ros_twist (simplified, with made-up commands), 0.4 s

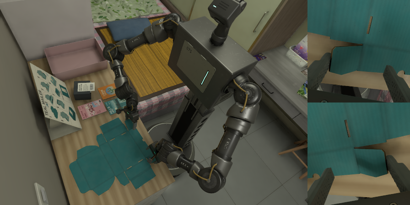R 388 -118 54, 13 22 -97, 2 -98 -22, 84. L 386 136 52, 12 -22 -97, -2 -98 22, 84. Base. Camera 750 399 1227, -41 -40 -82, -82 56 14

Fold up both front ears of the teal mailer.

right_twist: {linear: {x: -0.001, y: 0.054, z: 0.049}, angular: {x: 0.20, y: -0.01, z: 0.00}}
right_gripper: {position: 0.068}
left_twist: {linear: {x: -0.001, y: -0.052, z: 0.048}, angular: {x: -0.19, y: -0.04, z: 0.00}}
left_gripper: {position: 0.068}
cmd_vel: {linear: {x: 0.000, y: 0.000}, angular: {z: 0.000}}
